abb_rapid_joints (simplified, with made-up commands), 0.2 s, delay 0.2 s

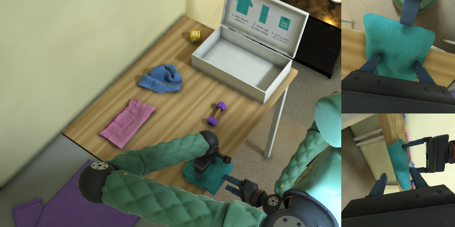R joints 24 38 -98 123 -58 -89 6, 432 -40 8, 97 6 -23, 23 2 97, 63. L joints 83 21 -123 115 67 -61 -74, 532 -26 21, 0 -1 -100, -7 100 -1, 89. Torso joints 795. Base. Camera 0 697 1670, 41 -41 -81, -75 -66 -4
T_ROB_R: MoveAbsJ [24.3,37.6,-98.3,123.0,-58.2,-89.3,6.5], v10, fine, tool0;
T_ROB_R: g_MoveTo 62.6;
T_ROB_L: MoveAbsJ [83.4,20.7,-123.2,115.0,66.5,-61.1,-73.6], v10, fine, tool0;
T_ROB_L: g_MoveTo 88.9;
Set_torso [795.1];
Set_base [0.0,0.0,0.0];

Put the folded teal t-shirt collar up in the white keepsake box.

T_ROB_R: MoveAbsJ [25.6,37.1,-96.4,121.1,-56.6,-87.2,6.8], v80, fine, tool0;
T_ROB_R: g_MoveTo 59.7;
T_ROB_L: MoveAbsJ [83.3,20.8,-123.3,115.0,66.5,-61.1,-73.7], v10, fine, tool0;
